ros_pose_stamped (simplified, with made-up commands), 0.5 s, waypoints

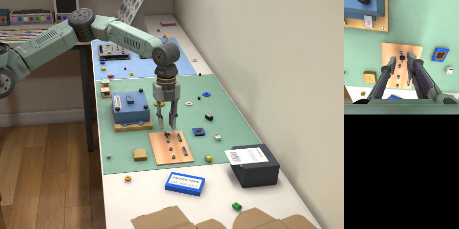R 790 -132 842, 1 -6 -100, 100 10 0, 27. Base. Camera 542 -1400 1578, 18 86 -48, 98 -19 2
pose: {position: {x: 0.7898, y: -0.1315, z: 0.8417}, orientation: {x: 0.671, y: 0.741, z: -0.020, w: 0.025}}
gripper: {position: 0.0273}
base: {forward: 0.0000, left: 0.0000, turn_left: 0.000}

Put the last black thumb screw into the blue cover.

pose: {position: {x: 0.7900, y: -0.1315, z: 0.8078}, orientation: {x: 0.671, y: 0.741, z: -0.024, w: 0.024}}
base: {forward: 0.0000, left: -0.0001, turn_left: 0.000}
